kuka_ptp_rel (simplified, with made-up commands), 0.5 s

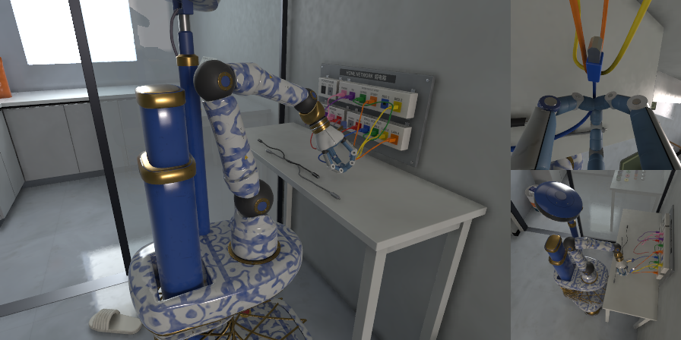R joints -2 -22 16 132 -30 55 137, 373 -10 58, 41 -40 -82, -32 -91 28, 0, tips 0 -9 133, 6 0 134, -7 5 134. Torso joints 262. Base. Camera -255 -726 443, 37 84 -39, 91 -41 -1

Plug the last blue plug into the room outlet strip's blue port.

PTP_REL {A1 7.57, A2 7.80, A3 4.20, A4 2.36, A5 -9.75, A6 -1.84, A7 18.53}
SET_base({forward -0.4, left -0.1, turn_left -0.02})
